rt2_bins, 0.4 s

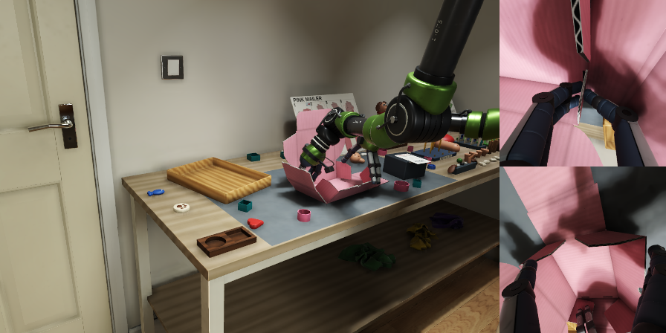R 512 -94 870, 20 9 -98, -97 18 -18, 126, tips 0 -78 144, 12 94 136, -12 99 132. L 565 107 848, 39 -16 -91, 4 99 -15, 0, tips 0 7 144, 12 -6 147, -12 -7 146. Base. Camera -257 910 1277, 78 -54 -32, -56 -83 3

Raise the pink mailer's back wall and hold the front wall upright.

0 128 128 128 128 128 128 0 128 126 126 128 126 129 128 128 128 128 128 128 128 128 128 255 128 128 128 128 128 128 128 128 128 128 128 128
